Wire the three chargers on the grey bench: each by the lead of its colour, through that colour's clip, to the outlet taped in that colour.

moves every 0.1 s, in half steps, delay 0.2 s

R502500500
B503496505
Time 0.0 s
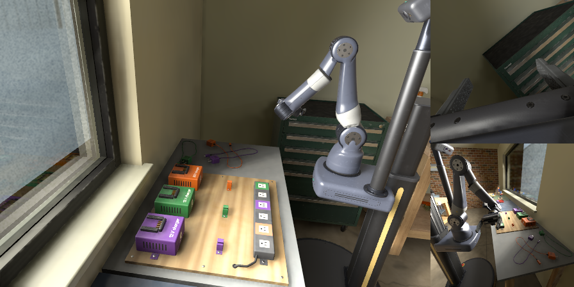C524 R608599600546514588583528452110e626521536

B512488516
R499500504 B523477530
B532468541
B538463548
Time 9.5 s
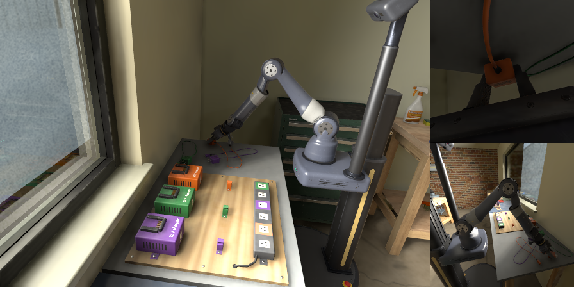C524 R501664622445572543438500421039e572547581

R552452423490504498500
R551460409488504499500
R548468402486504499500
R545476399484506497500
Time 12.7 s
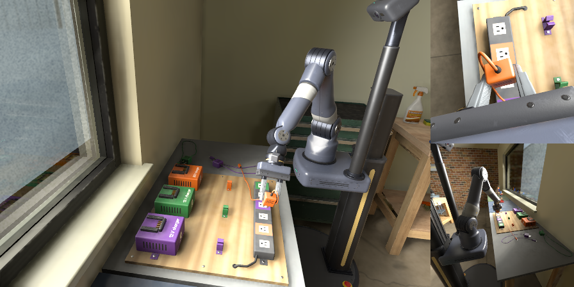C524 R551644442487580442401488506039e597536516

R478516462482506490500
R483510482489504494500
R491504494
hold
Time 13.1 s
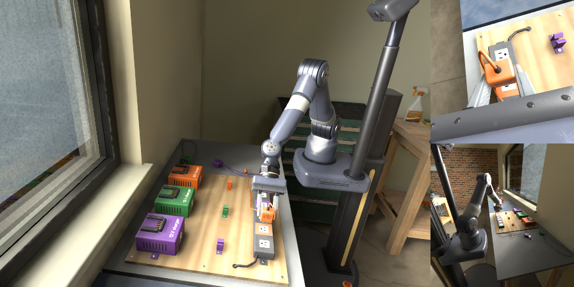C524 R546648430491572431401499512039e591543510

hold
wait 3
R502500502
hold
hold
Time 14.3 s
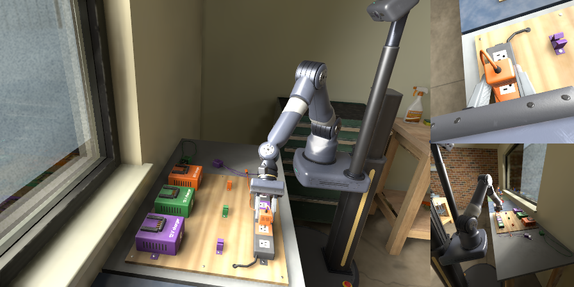C524 R546650431491571431401500513039e590543510

R504520509
R503516503
R502512500
R500508502
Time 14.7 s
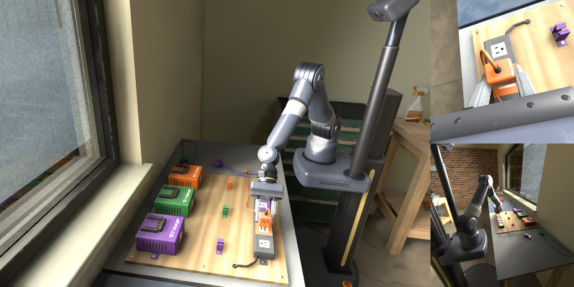C524 R547654432491572431401501514039e589545509

hold
hold
hold
R500506502
R502512502
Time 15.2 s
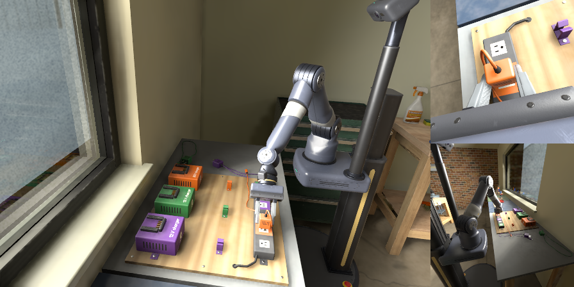C524 R547655432491572431401501514039e588546509

R502522502
R502532502
R500530502
R500528502
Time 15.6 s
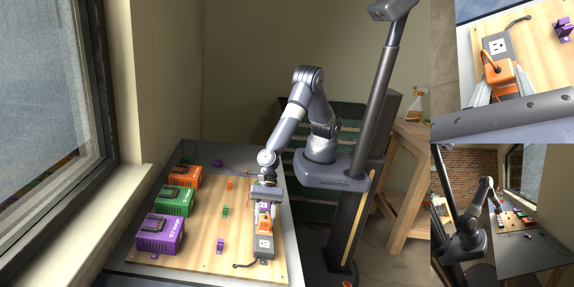C524 R547658432490571430401500514039e587547507

R500520502
R502512502
R502506502
R502498502
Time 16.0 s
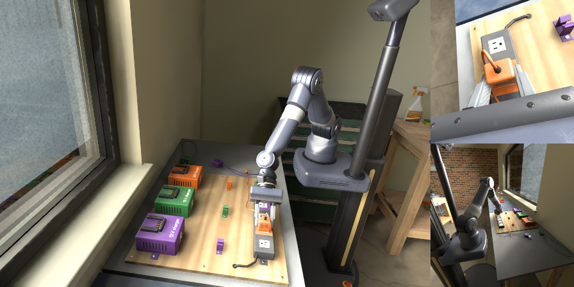C524 R547658432491570430401501514039e586548507

hold
hold
R500498502502500502525
hold
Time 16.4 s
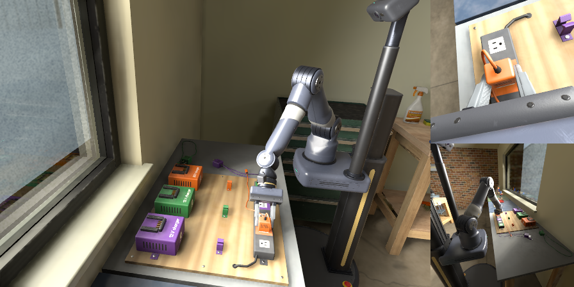C524 R547658432491571430401501514039e587548507

R502498502
hold
hold
hold
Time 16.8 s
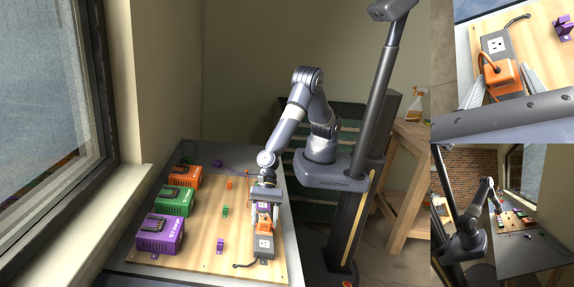C524 R547658432490571431401500514064e587547507

R502498502
R503492505
R504486511
R504474521
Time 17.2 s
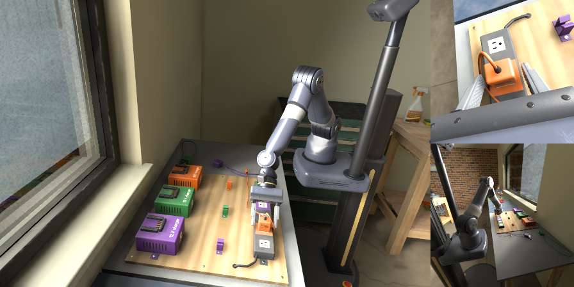C524 R547658432490572431401500514064e587547508

R503464531502500500469
R504456540505502503500
R502452546511502506500
R501454553516504510500
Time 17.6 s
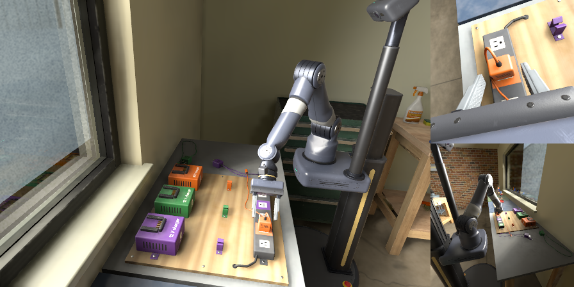C524 R547651438489573432401499514053e591541513

R499460559520506511500
R498468563522504511500
R497476569522504511500
R497482579525504510500
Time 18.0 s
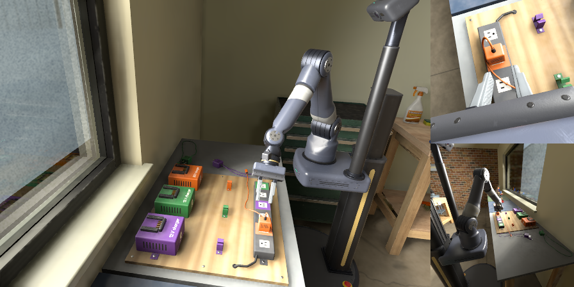C524 R547642450482580443402489516033e599532522

R496484585525504510500
R495488595527504508500
R498492604529504506500
R495496614532504505500
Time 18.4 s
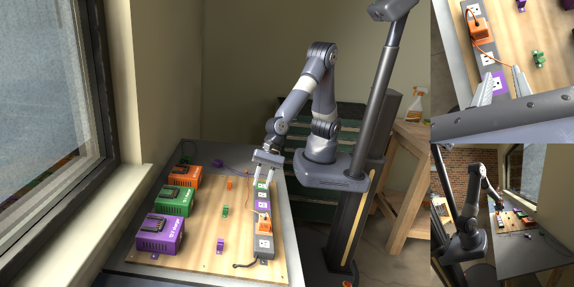C524 R546639468474587459403480516033e605526530

R496498618530504503500
R496502622529502500500
R497506624529502496500
R499512625530502492500
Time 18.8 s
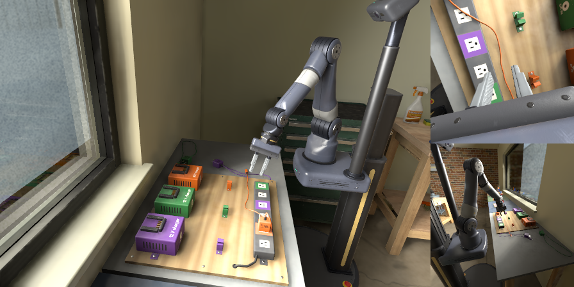C524 R545639497472594482404474513033e610522538

R500514621527502490500
R500520623526500485500
R500524621524500483500
R502532613523500478500
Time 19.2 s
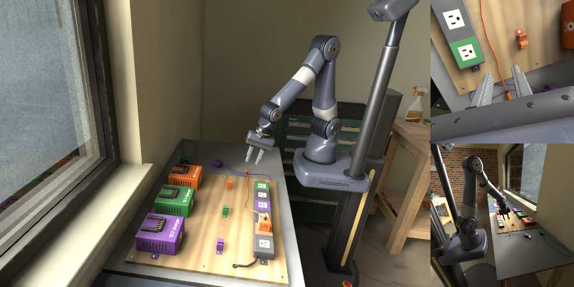C524 R545641519478598498403479509033e609522544

R505538610524500477500
R504542591519500478500
R504544573515500479500
R502534546509500486500
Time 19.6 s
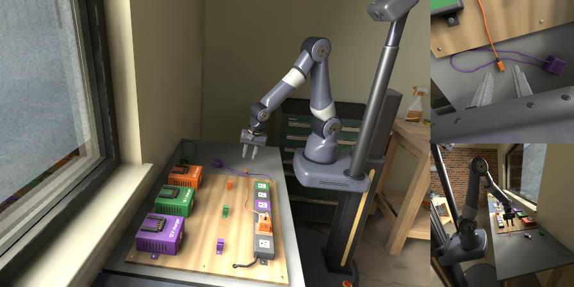C524 R545649541494599514401493507033e600525546

R503522525506500491500
R504512511
hold
hold
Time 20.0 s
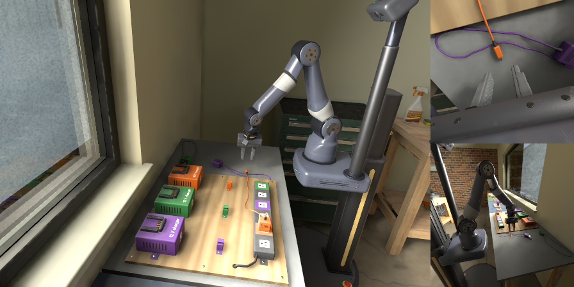C524 R546654548502598518400500507033e593528547

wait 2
R501506496500498498497
R502516492500496498500
R501530486500492500500
R501538484500492502500
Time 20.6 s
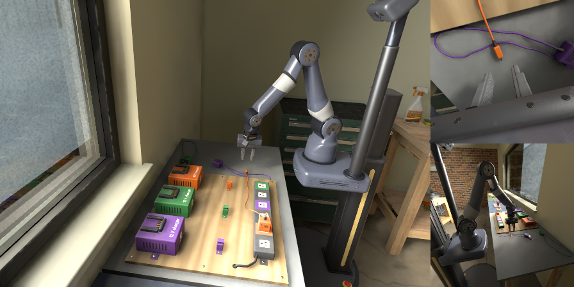C524 R546656547502598519400501506030e591529546

R502540490500494500500
R503534497500496500500
R502524500
R502512502
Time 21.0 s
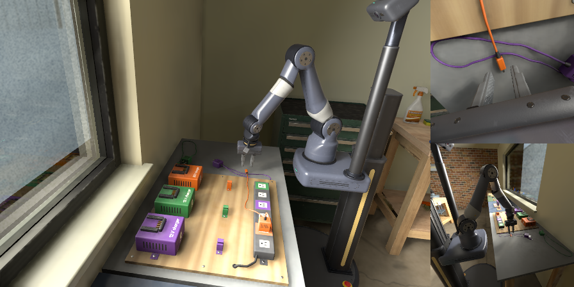C524 R546664545501598519400501501030e585533543

hold
R502500502
hold
hold
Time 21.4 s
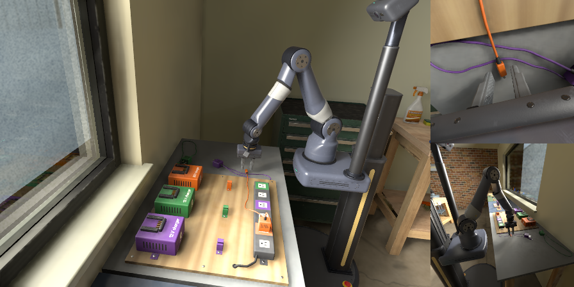C524 R546666545501598519400501500030e584534543

R502500502500500500489
R502502502
R501504504498500500500
R501506504
R501512504
R502518502
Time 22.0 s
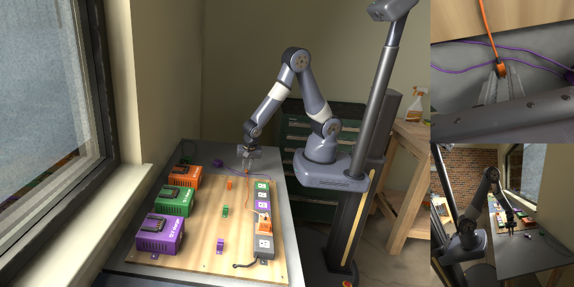C524 R546667545501598518400501500019e583535543

R502516500
R502510500
R502506500
hold
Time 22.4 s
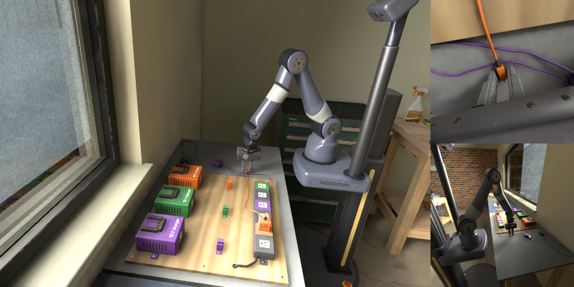C524 R546670546501598518400501500019e580537543

hold
R502498502500502500481
hold
hold
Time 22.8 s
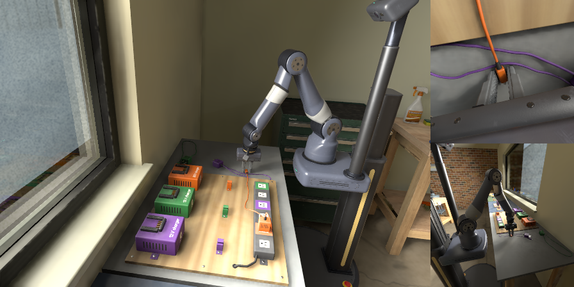C524 R546671546501598518400501501019e580537543

hold
hold
hold
R500492500
R500484500500498502500
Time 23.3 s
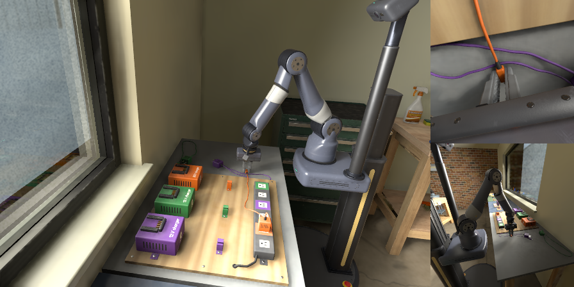C524 R546671546502598518400501501012e580537543

R500472500500494502500
R498460502499490504500
R494448499501484506500
R491442496500476508500
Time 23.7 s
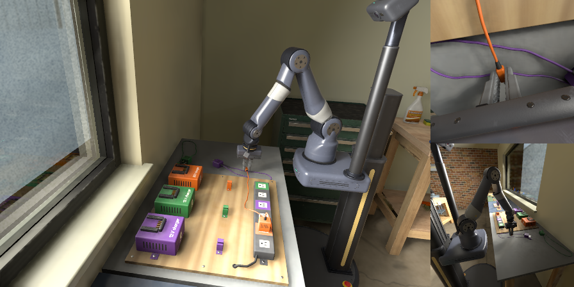C524 R545665545499598518400500497012e585533544

R488442489502468511500
R489442485503466513500
R490446479503464515500
R488450473503464515500
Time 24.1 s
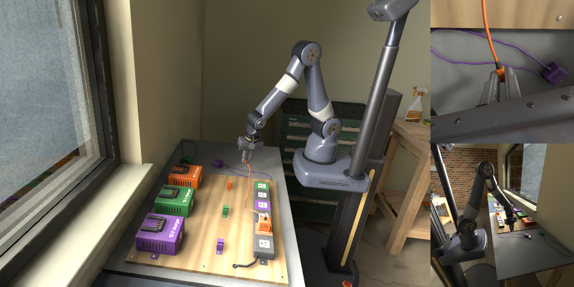C524 R543653543487598518403492475012e597526545

R489454467505466513500
R490460461507466514500
R490466455509464514500
R491472449509466514500
